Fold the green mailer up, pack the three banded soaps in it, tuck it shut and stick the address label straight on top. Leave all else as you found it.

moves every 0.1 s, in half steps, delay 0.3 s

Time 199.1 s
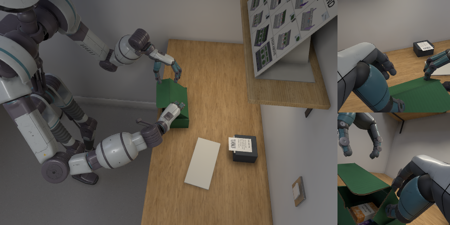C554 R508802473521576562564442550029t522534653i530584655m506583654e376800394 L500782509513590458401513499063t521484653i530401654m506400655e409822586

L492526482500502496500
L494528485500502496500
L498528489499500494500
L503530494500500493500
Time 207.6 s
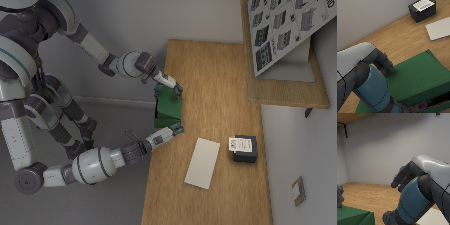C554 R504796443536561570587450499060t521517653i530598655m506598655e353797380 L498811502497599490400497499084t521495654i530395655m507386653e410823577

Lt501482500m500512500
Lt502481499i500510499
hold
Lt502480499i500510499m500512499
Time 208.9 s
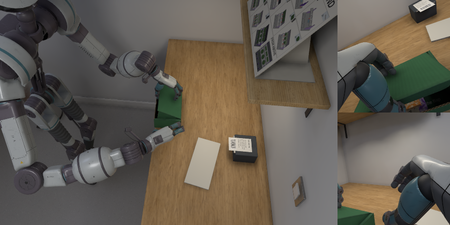C554 R504795443536561570586450499060t521517653i530598655m506598655e353797380 L499809502496599490400496499075t521490653i530399655m506389654e411822576

L497528502t501503500i500498500
L497526502t501501500m499494502
L497524502t500498501m499495502
L497524502i500501500
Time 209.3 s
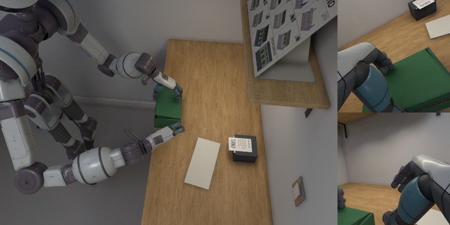C554 R504795443536561570587450499060t521517653i530598655m506598655e353797380 L498813502496599490400496499105t521506652i530380654m506382653e409823577

L495528503t500497501
L495532503t500498500
L497532502m498497502
Lm498499502
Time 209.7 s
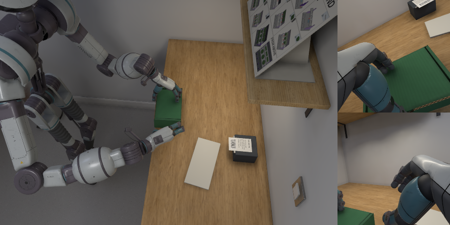C554 R504795443536561570586450499060t521517653i530598655m506598655e353797380 L497814502496599490400496499104t522505653i530381655m506380654e407824577

L501530502m498500503
hold
Lm497501503
L501522502m497502503
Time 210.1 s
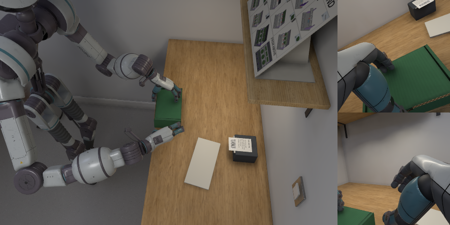C554 R504796443536561570587450499060t521517653i530598655m506598655e353797380 L496814502499600491400498499103t522503653i530381655m507377653e406824578

L499506503498500513500
L493496500499500505500m498503503
L479496496500502493500m498505502
L470500492502506480500m499505500e469508534
L473512490503508470500m501502498
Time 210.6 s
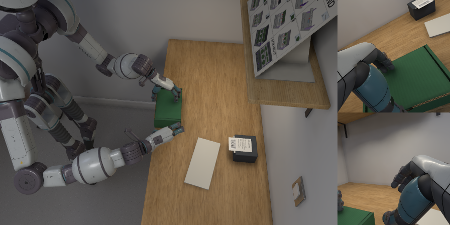C554 R504796443536561570587450499060t521517653i530598655m506598655e353797380 L495814502498600491400498499104t522503653i530381655m506376655e406824578

L487522489502508468500m502500498
L504522491502506476500
L519516493501504486500m501499499
L530510496
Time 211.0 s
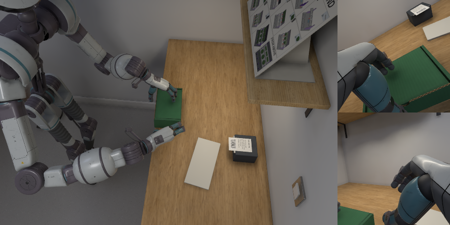C554 R505795443536561570587450499060t521517653i530598655m506598655e353797380 L492813501508599493400508502101t522503653i530381655m504382657e401826584

L533506497
L533502497500500500500
L532504500
L532502500
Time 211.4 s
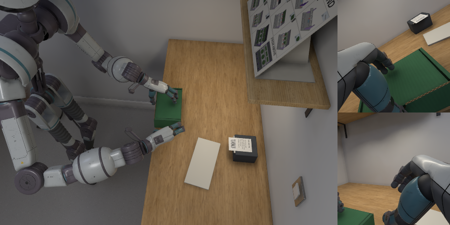C554 R505795443536561570587450499060t521517653i530598655m506598655e353797380 L495817500523597494403524506102t522504653i530381655m506381654e398826588

L525496499
L509486499e516494500
L496470500t499498500
L491450501
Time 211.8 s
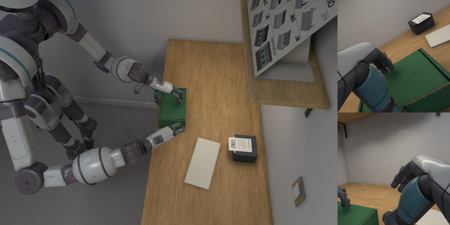C554 R504795443536561570587450499060t521517653i530598655m506598655e353797380 L502817499523597494403524506103t522504653i530381655m506381654e402825586

L493448500t499500500
L496472500t500501500
hold
L500502500
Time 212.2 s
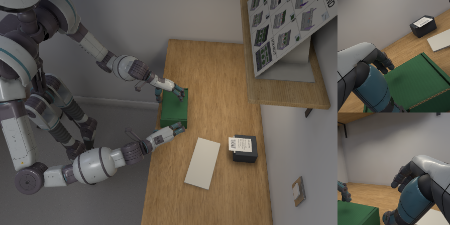C554 R505795443536561570587450499060t521517653i530598655m506598655e353797380 L503810499523597493403524506101t521503653i530381655m506381654e406824585

hold
R518500499495504499500t500505500i500497500m500497500 L501492506500504500500t500496500i500503500m500503500
R555502496486514492500t500509500i500493500m500493500 L506476522501510502500t500493500i500507500m500507500
R585502495478522485500t500512500i500490500m500490500 L513466534502520503500t500490500i500510500m500510500
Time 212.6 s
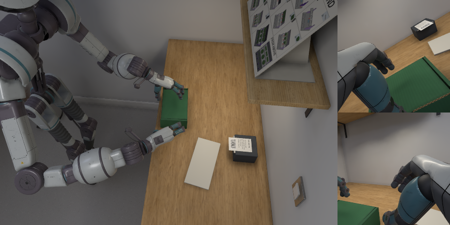C554 R504796443536561570587450499060t521517653i530598655m506598655e353797380 L502807499523597494403524506102t521504653i530381655m506381654e407823584

R597506497474526483500t500504500i500494500m500495500 L518480538504532507500t500489500i500510500m500511500
R600506497472528484500t500503500i500495500m500495500 L518496536504538507500t500489500i500510500m500511500
R599504496472528484500t500502500i500496500m500496500 L519500533502540508500t500489500i500511500m500511500
R599502496474528483500t500503500 L518498531502540508500t500489500i500511500m500511500
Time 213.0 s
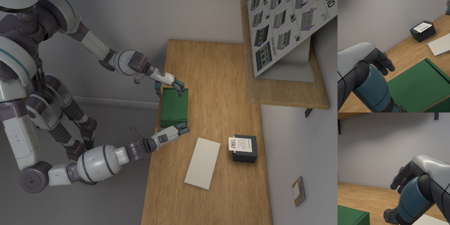C554 R512796442543564564585447497049t522524653i530594655m506594655e360797382 L503803502523597493403523511092t521498653i530386655m506386654e410821588

R600502493473528481500t500506499i500495499m500498499 L518498531502540508500t500490500i500511500m500511500
R601508495473528481500t499500500i500499500m500499500 L518500531502540508500t500491500i500511500m500511500
R598514494471530482500t499500500i500501500 L521500532502540508500t500491500i500511500m500511500
R590530496472530484500t500499500 L520500530502540508500t500491500i500511500m500511500
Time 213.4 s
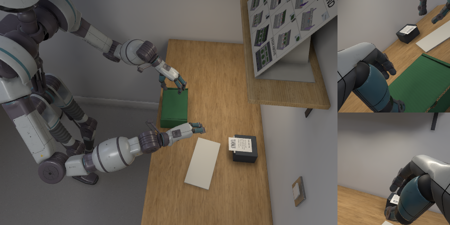C554 R536796440562568539576435493037t522529653i530586655m506586655e373804397 L507801510515598491410517540061t521483653i530402655m506402654e415815602

R576554500474530483500 L520500530502538508500t500491500i500507500m500506500
R561568502475526485500 L520500530502538508500t500490500i500505500m500505500
R543568503479522487500 L518500531502538508500t500499500m500501500
R529546502485516490500 L515498526501532506500t501489497i500510497m500506498
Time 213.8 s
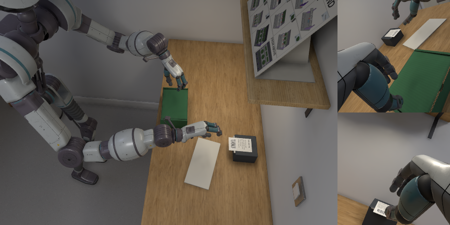C554 R554798437574565517567426492034t521530653i530585654m506585654e387811421 L510801515508599491422512562039t521473653i530414655m506414654e421807612

R513528502493510495500 L510498517500522504500t500499500i500502500m500502500
L504500507501512502500t500498500i500501500m499500500
L501500502t501489497i500506498m500503499
Lt500500501i500499500m500500501
